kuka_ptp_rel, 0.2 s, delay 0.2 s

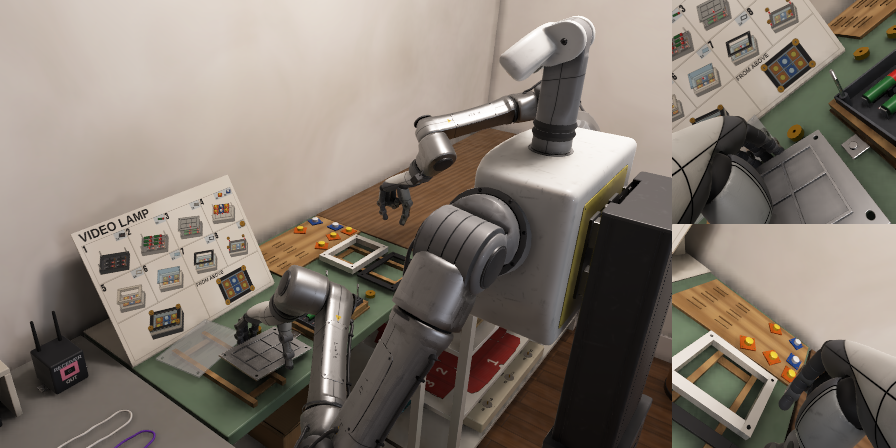R joints 55 82 -65 120 -129 57 -115, 541 -311 123, 0 0 -100, 100 0 0, 22, tips 14 24 134, 17 77 136, 7 47 80, -11 43 72. L joints 7 34 -36 132 4 -87 47, 493 213 26, 1 1 -100, -100 3 -1, 104, tips 8 12 132, 25 -115 133, 7 -116 134, -11 -115 130. Torso joints 796. Base. Camera -246 914 830, 56 -70 -45, -78 -63 1

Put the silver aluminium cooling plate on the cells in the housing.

R: GRIP(22.0)
L: PTP_REL {A1 -2.84, A2 2.15, A3 3.12, A4 1.61, A5 2.51, A6 2.47, A7 -0.35}
L: GRIP(96.7)
